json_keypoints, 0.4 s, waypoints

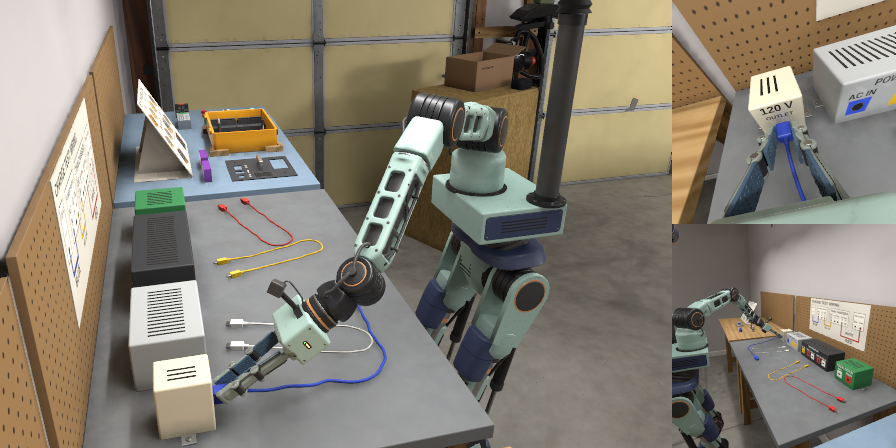R 701 446 918, 81 0 -58, 0 -100 0, 25. Base. Camera 764 1316 1590, -25 -88 -40, -96 27 0
{"arm": {"points": [603.9, 446.3, 987.9, 701.5, 468.1, 918.1, 701.4, 423.5, 918.2]}, "base": [0.0, 0.0, 0.000]}

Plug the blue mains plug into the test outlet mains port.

{"arm": {"points": [601.6, 446.7, 987.6, 699.7, 478.7, 918.0, 699.4, 412.9, 918.5]}, "base": [-0.1, 0.0, 0.000]}
